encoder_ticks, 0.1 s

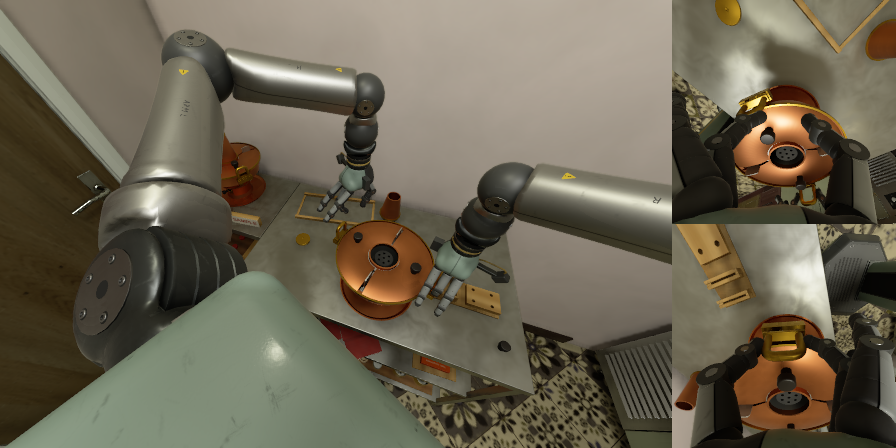R joints 107 2 -111 93 -69 16 -7, 485 42 207, -1 0 -100, -99 -13 1, 43, tips 0 -31 144, 23 78 145, 0 29 146, -23 84 143. L joints 121 54 -124 106 -77 15 -63, 505 343 256, -1 -1 -100, 93 -36 0, 40, tips 0 30 145, 23 -102 129, 0 -28 147, -23 -103 129. Torso joints 803. Base. Head 43 49. Camera 113 55 727, 48 45 -75, 68 -73 0
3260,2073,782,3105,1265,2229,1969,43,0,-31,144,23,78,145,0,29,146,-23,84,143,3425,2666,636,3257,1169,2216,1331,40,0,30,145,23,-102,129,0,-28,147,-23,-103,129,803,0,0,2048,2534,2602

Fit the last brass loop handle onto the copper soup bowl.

3254,2073,779,3105,1268,2223,1968,28,0,-6,137,23,78,145,0,-8,131,-23,89,140,3425,2665,636,3257,1169,2216,1331,40,0,30,145,23,-102,129,0,-29,147,-23,-103,129,803,0,0,2048,2534,2602
